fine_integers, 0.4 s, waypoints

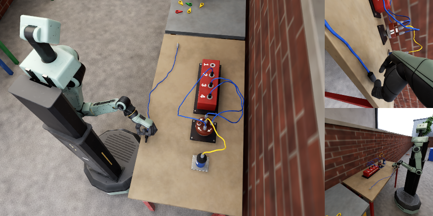R 77 -360 892, -53 -21 -82, 30 -95 5, 14, tips 22 33 128, 23 80 130, 8 52 89, -13 49 80. Base. Camera -394 -768 2345, 42 24 -88, 41 -91 -6
7661,-36019,89232,28439,4212,-8679,1438,2223,3282,12845,2297,8017,13044,796,5243,8929,-1336,4863,7975,0,0,0

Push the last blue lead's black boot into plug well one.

7594,-36118,86498,28052,4560,-8996,1485,2224,3275,12846,2267,8013,13043,795,5234,8940,-1338,4862,7985,2,0,-1
